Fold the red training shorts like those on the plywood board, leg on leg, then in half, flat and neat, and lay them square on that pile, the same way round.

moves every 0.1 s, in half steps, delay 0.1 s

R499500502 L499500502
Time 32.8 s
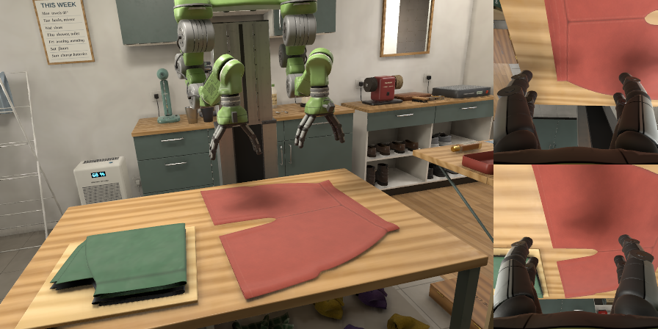C518 R488571504500600500598500521126t518426647i518574647m482574647r482426647e457532571 L559571522500600500402500479126t518574647i518426647m482426647r482574647e554531595

R490500494
R475500480e504504490
R460498467e506504481
R449498461
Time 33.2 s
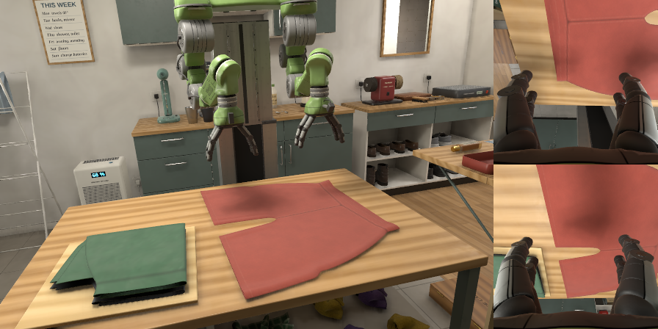C518 R484572501500600500598500521126t518426647i518574647m482574647r482426647e458532570 L559571522500600500402500479126t518574647i518426647m482426647r482574647e554531595

R442498454
R436500449
R431498445
R427498441
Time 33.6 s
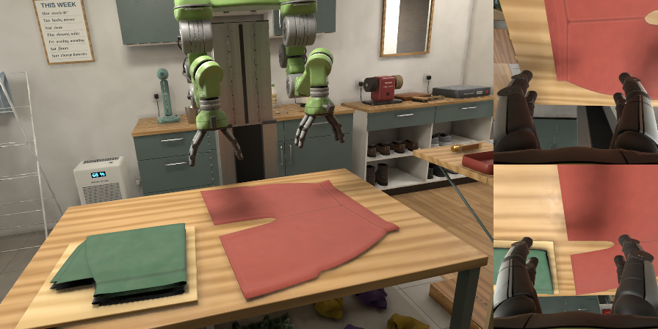C518 R471572490500600501598499521126t518426647i518574647m482574647r482426647e459532564 L559571522500600500402500479126t518574647i518426647m482426647r482574647e554531595

R424498438
R421498436
R419498434
R419498434
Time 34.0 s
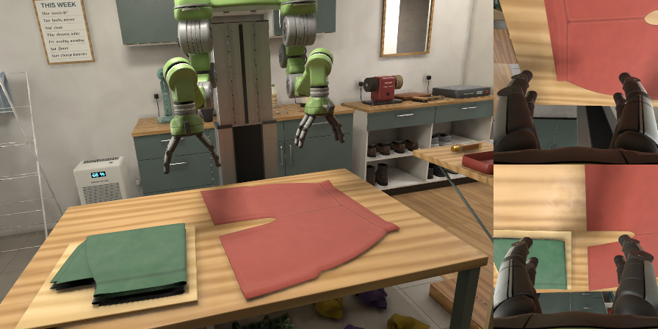C518 R455571477501600501598499521126t518426647i518574647m482574647r482426647e457530552 L559571522500600500402500479126t518574647i518426647m482426647r482574647e554531595

R421500436e475484438 L500498503
R422498437
R427498441
R431498445
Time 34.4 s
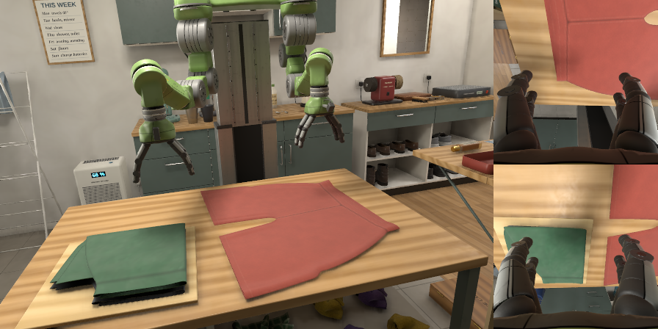C518 R438571462501600501598499521126t518426647i518574647m482574647r482426647e452527537 L559571522500600500402500479126t518574647i518426647m482426647r482574647e554531596

R436498449
R443498453
R451498459
R458496466
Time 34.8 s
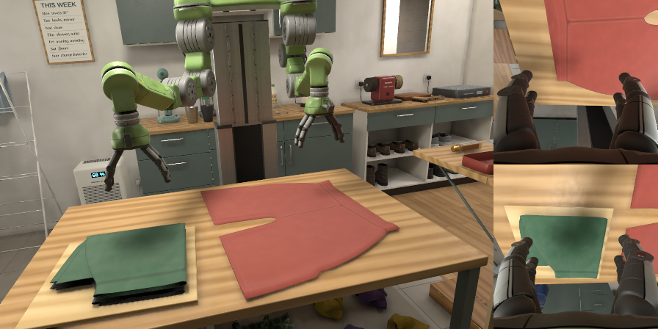C518 R423572450500600501598499521126t518426647i518574647m482574647r482426647e444523523 L559571522500600500402500479126t518574647i518426647m482426647r482574647e554531596

R472496478
R489498491
hold
hold
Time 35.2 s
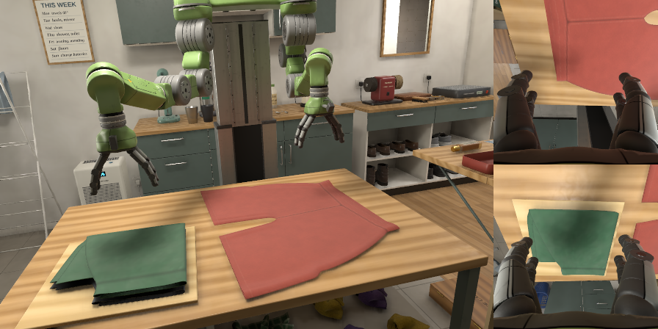C518 R419572447500600501598500521126t518426647i518574647m482574647r482426647e441521519 L559571522500600500402500479126t518574647i518426647m482426647r482574647e554531596

hold
L502500501
hold
R503498503
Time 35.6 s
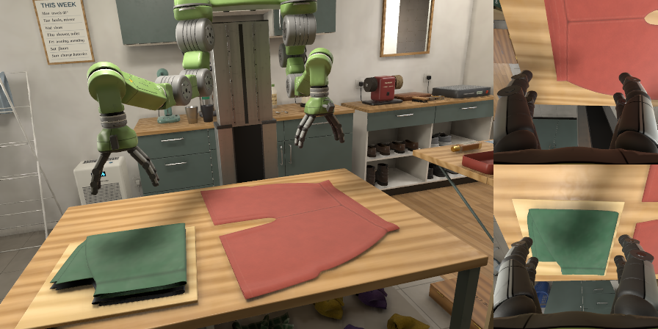C518 R419571447500600500598500521126t518426647i518574647m482574647r482426647e442521520 L559571522500600500402500479126t518574647i518426647m482426647r482574647e554531596

hold
hold
R503498503 Lt500499500i500501500m500501500r500499500
R511500502500494500500t500506500i500494500m500494500r500506500 L504502498500494500500t500494500i500506500m500506500r500494500
R523502499500486500500t500512500i500489500m500489500r500511500 L507504492500486500500t500488500i500512500m500512500r500488500
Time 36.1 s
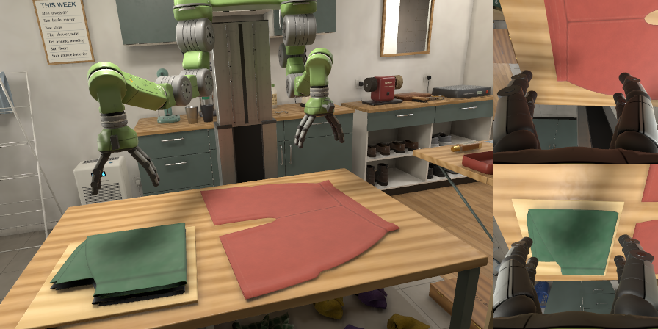C518 R419571447500600500598500521126t518426647i518574647m482574647r482426647e442522520 L559571522500600500402500479126t518574647i518426647m482426647r482574647e554531596

R528504495500482500500t500511500i500489500m500489500r500511500 L511506488500482500500t500489500i500512500m500512500r500488500
R531506495500480500500t500509499i500489499m500489499r500511499 L512506486500480500500t500491500i500511500m500511500r500489500
R535508494500478500500t500506500i500489500m500489500r500511500 L510508485500480500500t500494500i500511500m500511500r500489500
R538508493500478500500t500505500i500489500m500489500r500511500 L510508485498478499500t500495500i500511500m500511500r500489500
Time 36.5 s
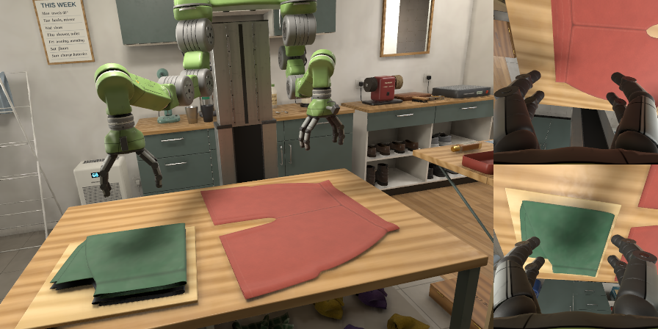C518 R425573446500600500594500533106t518439647i518561647m482561647r482439647e444522520 L561573519500600500406500467105t518561647i518440647m482440647r482560647e554533593

R541506493498476499500t500506500i500488500m500488500r500512500 L513508485498474499500t500495500i500511500m500511500r500489500
R542508494498474499500t500507500i500489500m500489500r500511500 L515510483499474502500t500493500i500511500m500511500r500489500
R545510494500472500500t500508500i500489500m500489500r500511500 L514510481499472502500t500492500i500511500m500511500r500489500
R549510493500470500500t500508500i500488500m500488500r500512500 L514510478500470500500t500491500i500512500m500512500r500488500
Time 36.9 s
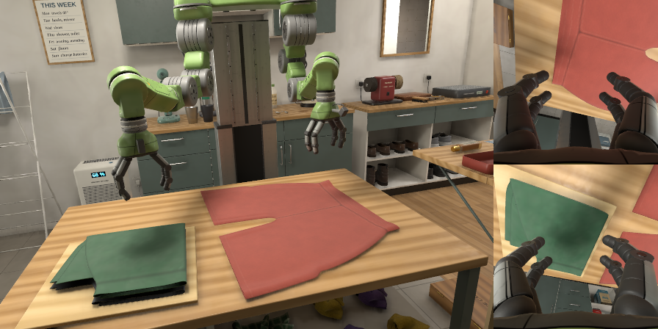C518 R433575444500600500587500549084t518446647i518547647m482547647r482453647e447523519 L563575515500600500413500450085t518554647i518453647m482453647r482547647e554535588

R550510491500468500500t500508500i500488500m500488500r500512500 L514512478500470500500t500491500i500512500m500512500r500488500e504506477
R552512490500468500500t500509500i500489500m500489500r500511500 L516512479498468499500t500491500i500511500m500511500r500489500e504504477
R553512491498468499500t500509500i500495500m500495500r500505500 L516512479498466499500t500492500i500505500m500505500r500495500
R553510491498466499500t500510500i500496500m500496500r500504500e522494493 L515512476498466499500t500490500i500504500m500504500r500496500
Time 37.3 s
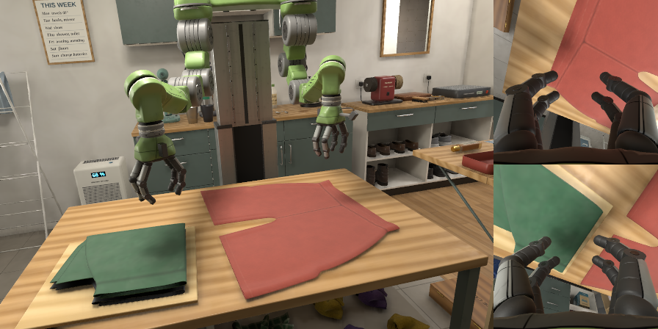C518 R445578441500600501571500570058t518458647i518533647m482533647r482467647e453523517 L567578509500600500429500429058t518541647i518468647m482468647r482532647e555537582

R555510489500466500500t500501500 L515512476500466500500t500498499i500504499m500504499r500496499
R555512489500466500500t500506499i500488497m500488497r500512497 L517512475500466500500t500491498i500516496m500516496r500484496
R555512489498466499500t500503500i500499500m500499500r500501500 L518512476500466500500t500496500i500501500m500501500r500499500
R555512489498466499500t500505500 L515512476497466500500i500497501m500497501r500503501
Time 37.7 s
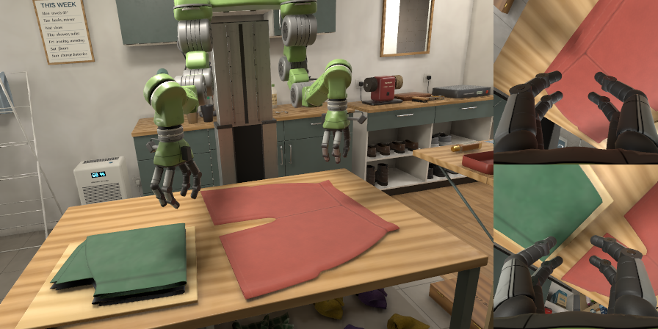C518 R457581439500600501550499586045t518465646i518526646m482526646r482474646e458522515 L571581504500600501450501413040t518533646i518477645m482477645r482523645e557540576

R555512489500466500500t500502500i500502501m500502501r500498501 L515512476497466500500t500499501
R555510492499466502500t500503500i500503500m500503500r500497500 L515512476500466500500t500499500
R552510492498466499500 L517512478500468500500
R550512491498466499500 L516512479498468499500
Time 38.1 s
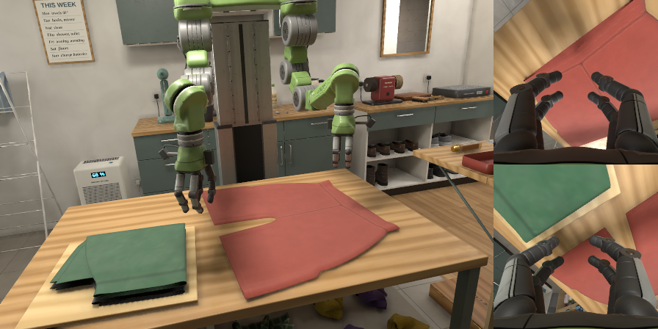C518 R467583436499600501530500595044t518468646i518528647m482528647r482472647e462522513 L574583499500600500471500404044t518531647i518471647m482471647r482529647e558542571

R550510491498468499500 L514510478498468499500
R548510491500470500500 L513510479500470500500
R545510491500472500500 L512510481500472500500
R543508493498472499500 L512508481498472499500
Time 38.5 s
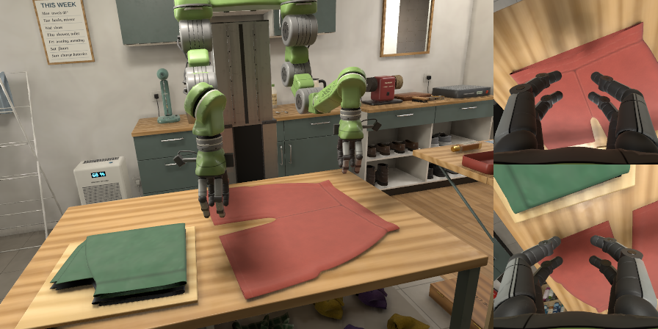C518 R478586434500600500506500600044t518470646i518530646m482530646r482470646e467520510 L577586494500600501494501400044t518530646i518471647m482471647r482529647e560543566

R539508495498474499500 L513508482498474499500
R538506493498476499500 L510508485500476500500
R534506495500480500500 L509506487500478500500
R531506495500480500500 L509506487498482499500
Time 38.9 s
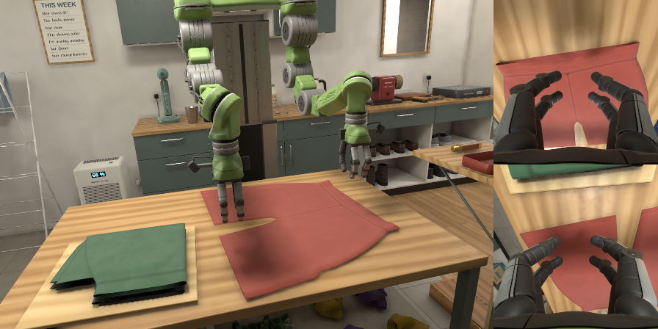C518 R488589432500600500484500599044t518470646i518530646m482530646r482470646e472518506 L580589489500600501516501401044t518530646i518471647m482471647r482529647e561544561

R527506497498482499500 L508506488498484499500
R523504499498484499500 L506504490499484502500
R513500501
R504498501
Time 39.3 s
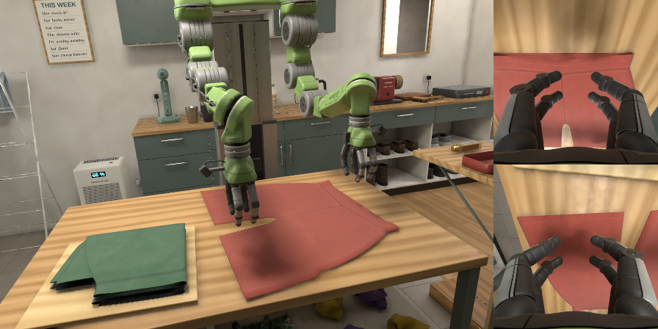C518 R494590430500600500473500596044t518470646i518530646m482530646r482470646e474517505 L581590486500600500527500404044t518530646i518471647m482471647r482529647e562545559

hold
hold
hold
hold
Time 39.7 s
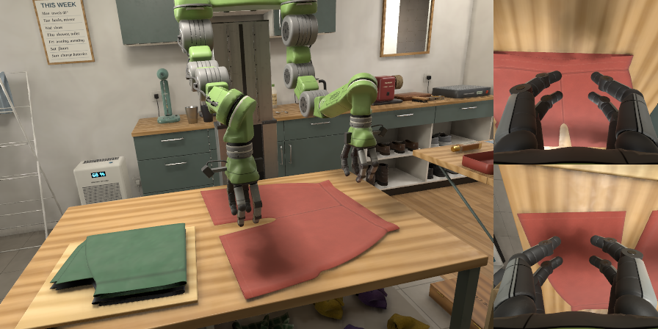C518 R494590430500600500472500596044t518470646i518530646m482530646r482470646e475517505 L581590486500600500528500404044t518530646i518471647m482471647r482529647e562545559

R497498503
R495498503 L499498504
hold
hold
hold
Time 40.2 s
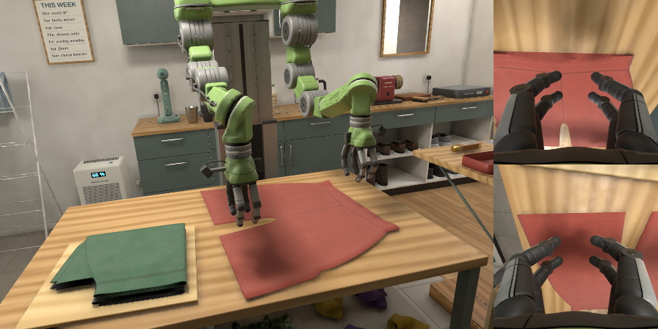C518 R494590430500600500472500596044t518470646i518530646m482530646r482470646e474517505 L581590487500600500528500404044t518530646i518471647m482471647r482529647e562545559

hold
B506500500
B517500500
B528500500
B537500500
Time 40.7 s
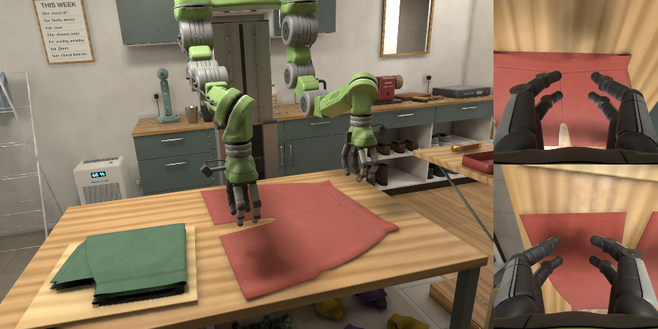C518 R494589427500600499472501596044t518470646i518530646m482530646r482470646e476517498 L582589483500600499528499404044t518530646i518471647m482471647r482529647e564545553

B542500500
B544500500
B542500500
B536500500
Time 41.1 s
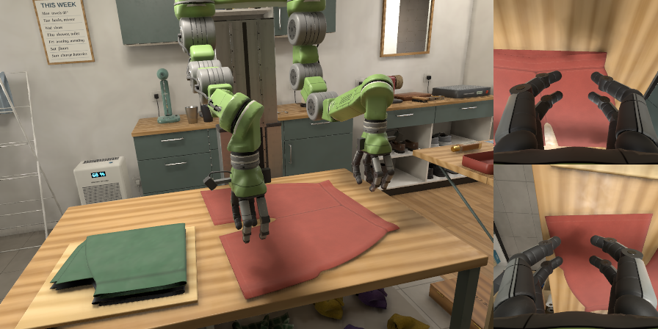C518 R498591410500600500472500596044t518470646i518530646m482530646r482470646e479517485 L586590466499600500528500404044t518530646i518471647m482471647r482529647e567545539

B526500500
B515500500
hold
hold
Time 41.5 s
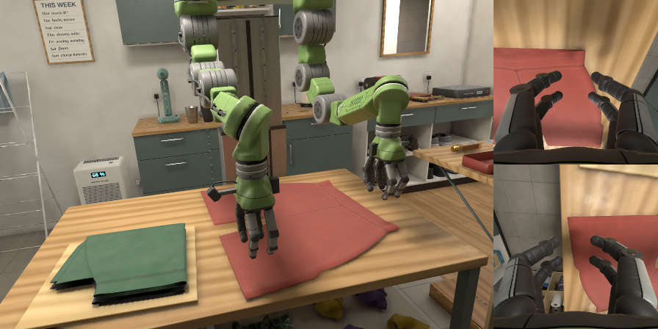C518 R501591398500600500472500596044t518470646i518530646m482530646r482470646e481517474 L588590454499600500528500404044t518530646i518471647m482471647r482530647e569545528

hold
hold
hold
hold
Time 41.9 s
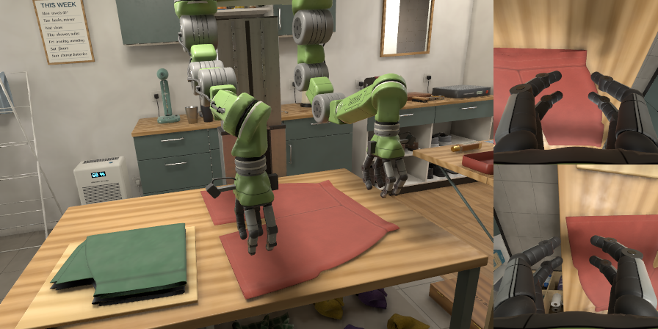C518 R500590400500600500472500596044t518470646i518530646m482530646r482470646e481517474 L588590456500600500528500404044t518530646i518471647m482471647r482529647e569545528

hold
hold
hold
hold
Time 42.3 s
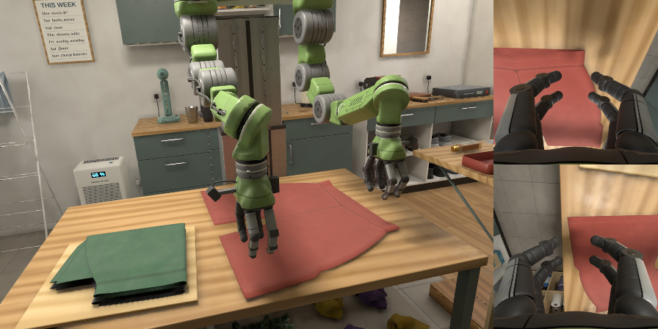C518 R500590398500600500472500596044t518470646i518530646m482530646r482470646e481517473 L588590454500600500528500404044t518530646i518471647m482471647r482529647e569545528

R499500504 L499502502
R499514502e501512496 L500514500e501514496
R500530500e501528496 L500530500e501530496
R499544502e501540496 L499542502e500542497
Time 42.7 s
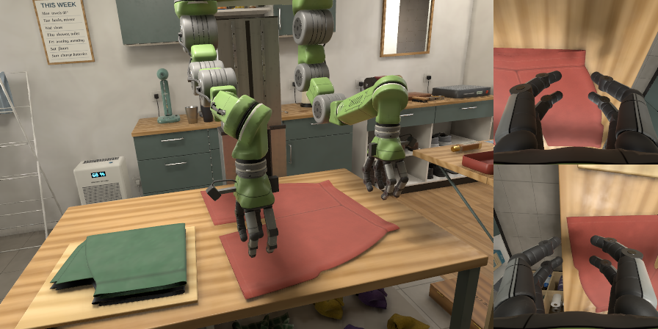C518 R500591399500600500472500596044t518470646i518530646m482530646r482470646e481518473 L588591455500600500528500404044t518530646i518471647m482471647r482529647e569546528

R500544503e501542496 L499544502e500544497
R499540504e500542497 L500540503e500542497
R499526504e500532497 L499528504e501534496
Re501514496
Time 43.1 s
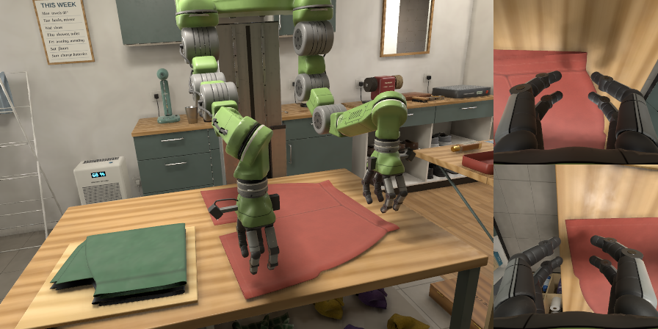C518 R500601399500600500472500596044t518470646i518530646m482530646r482470646e481527473 L588601455500600500528500404044t518530646i518471647m482471647r482529647e569555528

L499500502
hold
hold
hold
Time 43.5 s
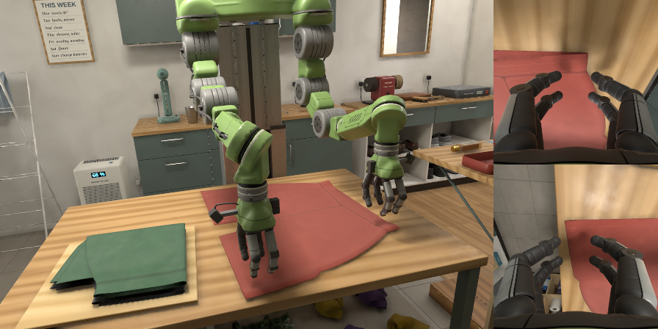C518 R500602399500600500472500596044t518470646i518530646m482530646r482470646e481530473 L588602455500600500528500404044t518530646i518471647m482471647r482529647e569558528

R500508503 L502508501500498500500
R500516503500498500500 L502516501500496500500
R503522503500496500500 L502522501500494500500
R503526503 L503526500500494500500
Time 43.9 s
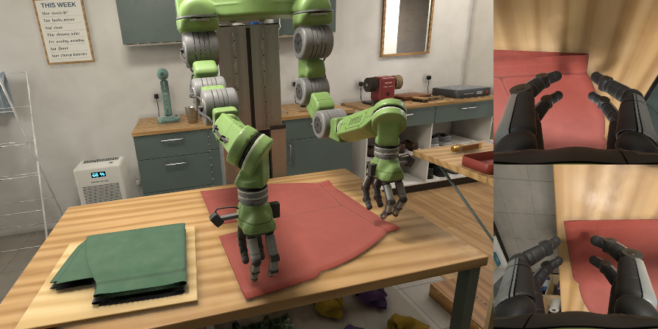C518 R500605399500600500471500596044t518470646i518530646m482530646r482470646e481530473 L588605455499600500530500404044t518530646i518471647m482471647r482529647e569558528

R502530504500496500500 L503530500500494500500
R502530504 L503530500498494499500
R503528505498496499500 L502528501498494499500
R502526504 L502526501498494499500
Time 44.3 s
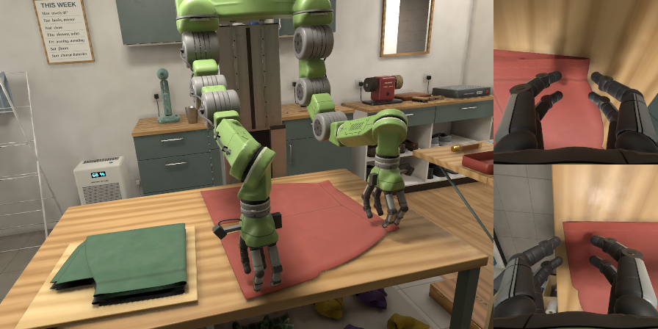C518 R501612399500600501469500595044t518470646i518530646m482530646r482470646e482531472 L589612454500600500534500406044t518530646i518471647m482471647r482530647e569561528

R502524504499496502500 L502524501500494500500
R502518504 L502518501500494500500
L502510501
R499502504
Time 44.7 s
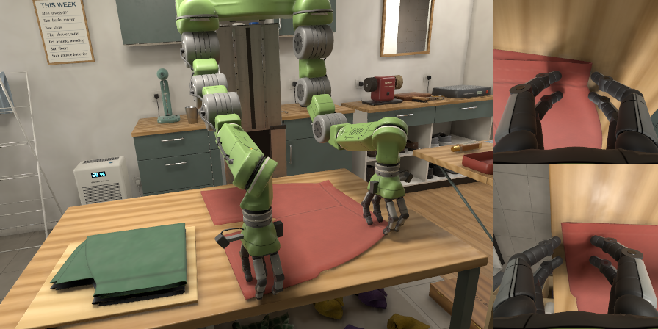C518 R502617399500600500467500594044t518470646i518530646m482530646r482470646e482533471 L589616454500600500538500407044t518530646i518471647m482471647r482530647e569562528

hold
hold
R499500502 L499500502
R499502502 L499504502
